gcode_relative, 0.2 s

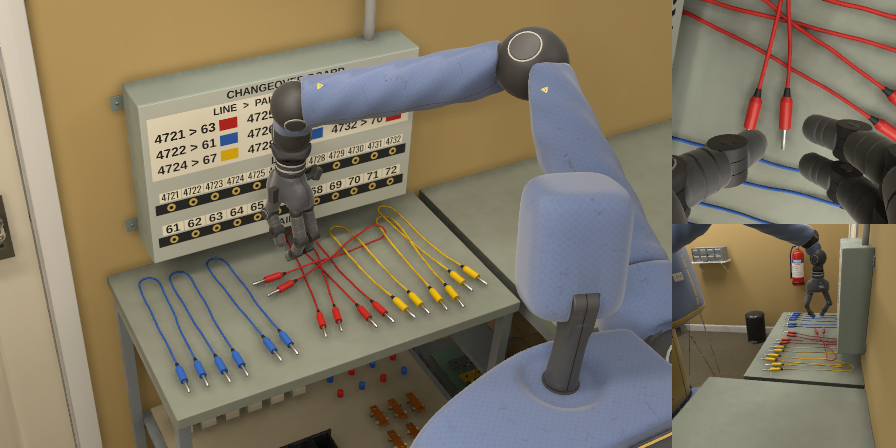R 888 -59 116, -1 4 -100, -97 -24 0, 23, tips 0 -24 177, 15 23 178, -15 22 178. Base. Camera -484 616 1312, 69 -40 -60, -48 -88 3

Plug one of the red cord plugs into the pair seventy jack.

G91 G1 X-0.8 Y1.5 Z-20.2 A0.0 B-0.3 C0.0 S16.9
M100 (thumb) 0.0 3.1 -1.0
M100 (index) 0.0 -2.9 -0.1
M100 (middle) 0.0 -2.6 -0.5
